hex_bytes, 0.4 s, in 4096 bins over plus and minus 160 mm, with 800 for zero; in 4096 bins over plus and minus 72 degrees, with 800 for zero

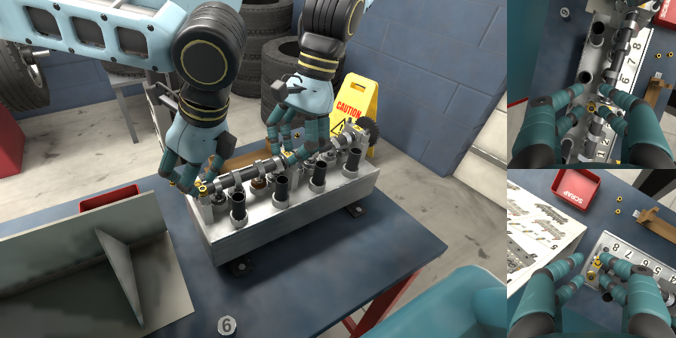R -97 307 329, -24 96 15, 53 0 84, 20, tips 19 -18 131, 19 18 131, -19 19 131, -19 -18 131. L 67 308 395, -20 96 -20, -69 0 72, 20, tips 19 18 131, 19 -18 131, -19 -18 131, -19 18 131. Base. Camera 509, 0 66 75, 100 0 0

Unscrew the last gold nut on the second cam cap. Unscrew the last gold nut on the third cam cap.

7DE84385675C7FEA2BD118008008008008008008008008008008008007D784885175A800A21D17800800800800800800800800800800800800800800800
